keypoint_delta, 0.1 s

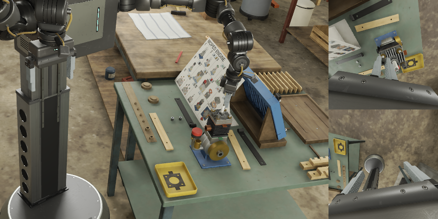R -209 696 1076, 0 100 0, -71 0 -70, 110. L 413 1022 1572, 0 100 0, -27 0 -96, 12. Base. Camera 2086, 9 57 82, 99 -15 0

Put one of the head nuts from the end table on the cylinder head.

R500500500 L501503501502500511496500489 B500500500
